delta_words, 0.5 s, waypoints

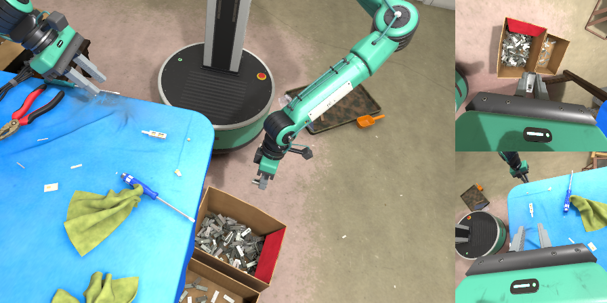R -229 582 533, 65 75 -12, -17 0 -98, 28. L 203 896 472, -4 96 -27, -34 -27 -90, 16. Camera 1489, 9 84 54, 99 -11 0

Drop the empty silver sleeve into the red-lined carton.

R right 0 L left 2 down 189 near 1 tipnear 7 cw 4 tipleft 1 close 16
